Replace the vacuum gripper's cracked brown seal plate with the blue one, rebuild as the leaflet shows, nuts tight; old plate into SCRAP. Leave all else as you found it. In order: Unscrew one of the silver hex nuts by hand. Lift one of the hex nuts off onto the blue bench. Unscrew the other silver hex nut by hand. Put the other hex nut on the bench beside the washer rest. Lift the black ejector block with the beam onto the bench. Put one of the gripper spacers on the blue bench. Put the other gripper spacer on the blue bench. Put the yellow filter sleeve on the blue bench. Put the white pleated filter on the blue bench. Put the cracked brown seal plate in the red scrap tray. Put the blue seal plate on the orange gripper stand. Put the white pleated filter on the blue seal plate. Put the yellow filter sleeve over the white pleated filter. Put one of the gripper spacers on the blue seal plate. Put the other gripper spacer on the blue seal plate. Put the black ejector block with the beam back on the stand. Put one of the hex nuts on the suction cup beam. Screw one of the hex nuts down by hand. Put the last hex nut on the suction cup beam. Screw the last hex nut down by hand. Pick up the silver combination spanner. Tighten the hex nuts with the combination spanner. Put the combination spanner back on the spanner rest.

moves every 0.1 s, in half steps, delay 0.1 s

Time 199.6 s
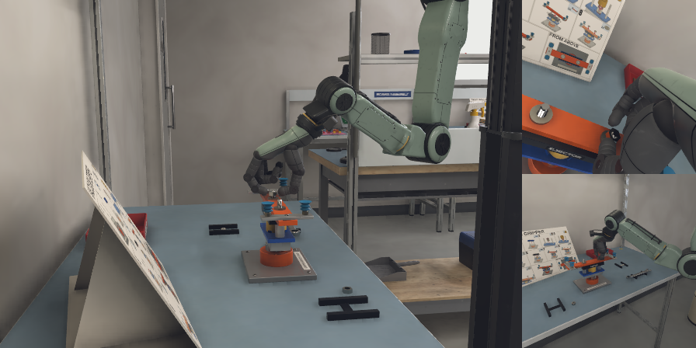C510 R505560529495600498401495510009t522536628i523576630m508551585r487548576e605536579

R518498508r500500503
R519498533m500500502
R510496545
R497502548
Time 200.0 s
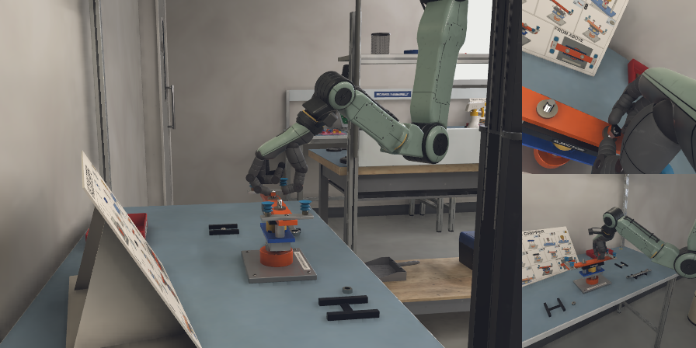C510 R507559531499600500400499509011t522536628i523581632m508552589r487548579e603536577

R488502532i500495498
R488502516i500498499
R495500503i500499500
R499500498502500499500
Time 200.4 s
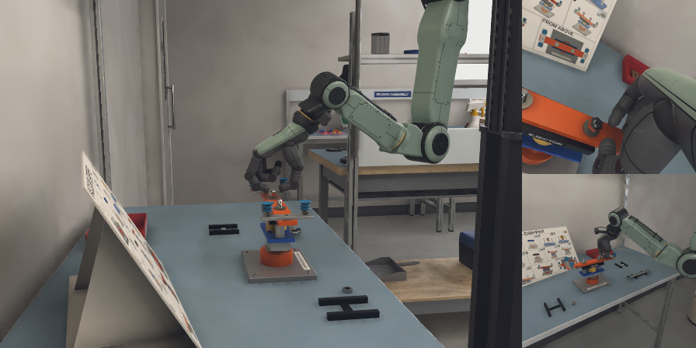C510 R506560537500600499400500510009t522536628i524576630m508552589r487548579e604536579

hold
hold
R488500491
R476500475
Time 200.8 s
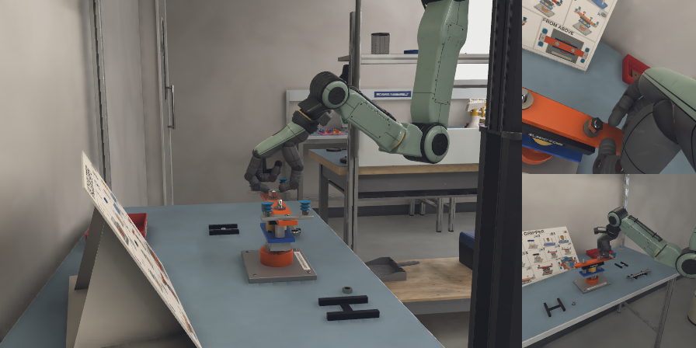C510 R506560536500600500400500510008t522536628i524576630m508552589r487548579e604536579

R483500459
R500500452t501501500
R511500464t504502499
R524502489t502502500
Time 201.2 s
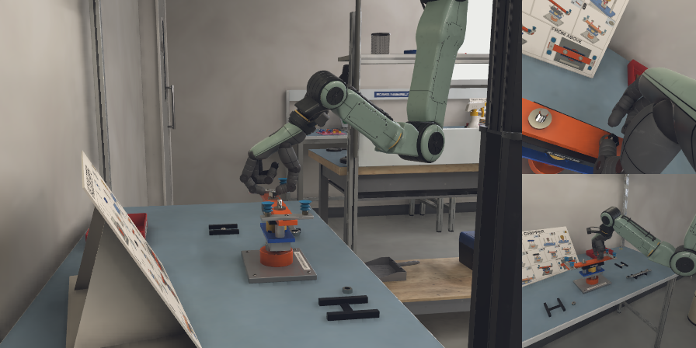C510 R504559528500600500400500509009t521536629i524576630m508552589r487548579e599535575

R525500520t501501500
R518498543
R501500550i500499500
R489502541
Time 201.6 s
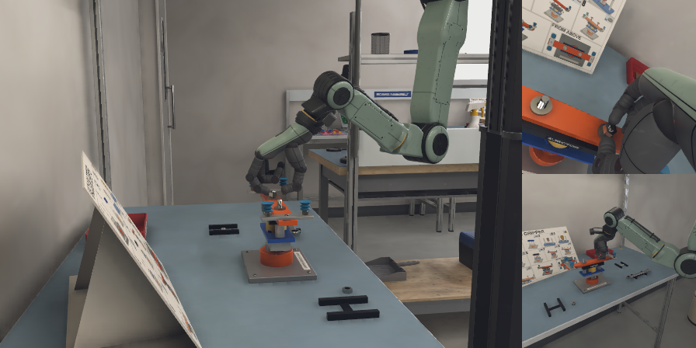C510 R507559533500600500400500509009t523537629i523579631m508552589r487548579e603536578

R478502510i500498499
R474502478
R482500457
R498500453
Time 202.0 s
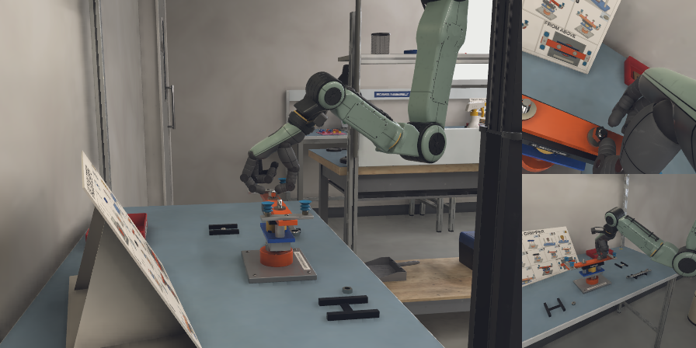C510 R503560533501600500400501510010t520535629i524576630m508552589r487548579e601536577

R512498465
R524502489
R524500518
R517500541
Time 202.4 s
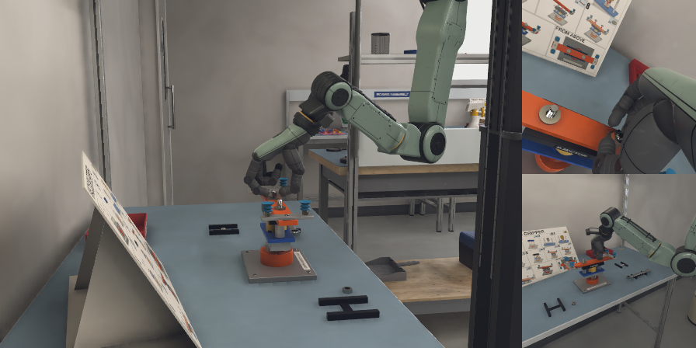C510 R506560528500600501400500510008t523537629i524576630m508552589r487548579e601536575

R503500549i500499500
R490502543
R478500510
R474500478
